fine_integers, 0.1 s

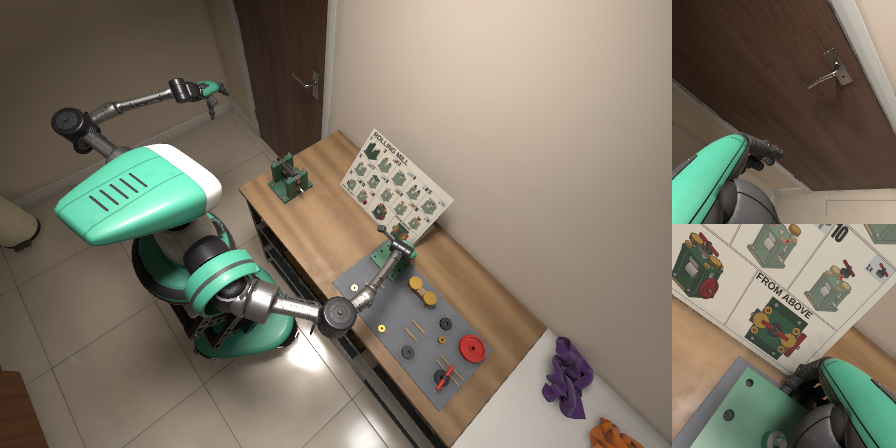R 591 -387 33, -21 4 -98, 98 0 -21, 58, tips 16 12 124, 20 84 126, 4 85 125, -13 84 121, -27 89 109. L 384 485 258, 18 11 -98, -85 -48 -21, 96, tips 15 12 123, 21 -106 124, 4 -106 125, -13 -107 122, -28 -104 102. Base. Camera 48 -539 1187, 35 31 -88, 77 -64 7
59080,-38695,3331,-20956,-20954,1775,5760,1570,1184,12440,2048,8426,12551,385,8463,12497,-1259,8410,12141,-2743,8882,10932,38416,48484,25765,-25512,14868,-1479,9600,1507,1203,12307,2108,-10567,12423,399,-10621,12530,-1252,-10689,12154,-2812,-10437,10222,0,0,0

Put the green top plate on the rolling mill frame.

59166,-38388,5989,-20980,-20929,1767,4288,1720,4336,11739,2012,6528,12329,414,7396,12305,-1236,7931,12094,-2736,8898,10960,38386,48507,25781,-25511,14866,-1487,9600,1507,1203,12307,2108,-10566,12423,399,-10620,12530,-1252,-10691,12154,-2812,-10437,10222,8,2,-3
